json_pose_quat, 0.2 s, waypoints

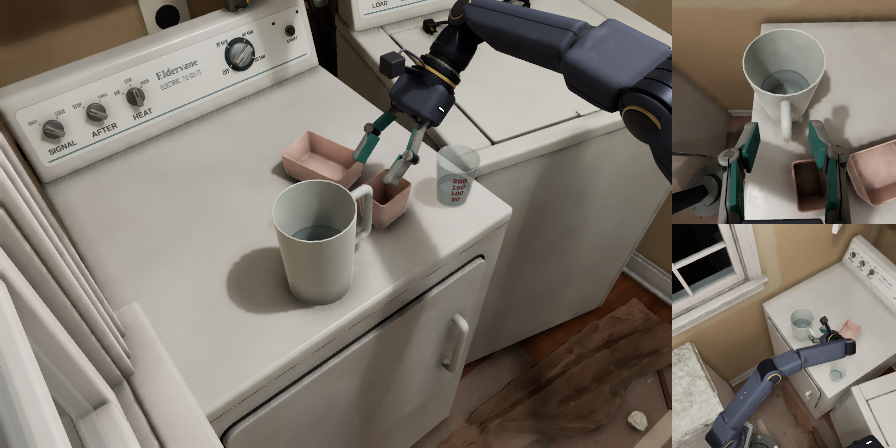R 609 -270 1096, 48 53 -69, 74 -67 0, 52. Camera 568 303 1618, 12 -65 -75, -99 -15 -3
{"arm": {"position": [0.609, -0.270, 1.096], "rotation": [0.158, -0.843, -0.371, -0.357], "gripper": 0.052}}

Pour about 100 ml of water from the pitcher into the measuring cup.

{"arm": {"position": [0.610, -0.269, 1.096]}}
